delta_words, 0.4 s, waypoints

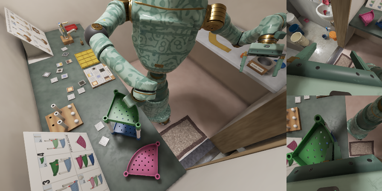R -44 540 335, -29 90 33, 76 0 65, 3. L 535 415 422, -18 67 -72, -83 29 48, 110. Base. Camera 754, 2 83 56, 100 -3 0

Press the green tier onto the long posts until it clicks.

R right 1 down 6 tipaway 0 close 3 L right 0
